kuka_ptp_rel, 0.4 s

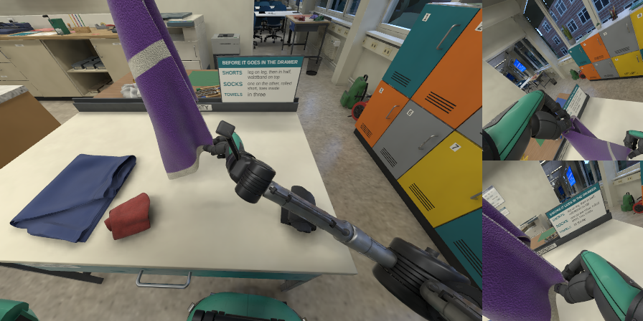R joints 48 18 -61 117 -5 -63 122, 509 139 925, 32 85 -42, 93 -36 -1, 0, tips 16 37 125, 21 50 126, 5 46 125, -13 46 122, -28 49 110. L joints 125 42 -45 75 91 -99 6, 507 207 1348, 23 -17 -96, -78 56 -28, 0, tips 21 -42 124, 23 -56 127, 3 -46 123, -12 -47 122, -28 -49 109. Torso joints 187. Base. Head 6 36. Camera 172 9 1232, 68 8 -73, 10 -100 -2

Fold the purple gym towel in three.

R: PTP_REL {A1 1.14, A2 0.50, A3 0.25, A4 0.38, A5 1.94, A6 -0.21, A7 -0.97}
L: PTP_REL {A1 0.39, A2 -0.19, A3 -0.42, A4 -0.10, A5 -0.59, A6 -0.30, A7 0.70}
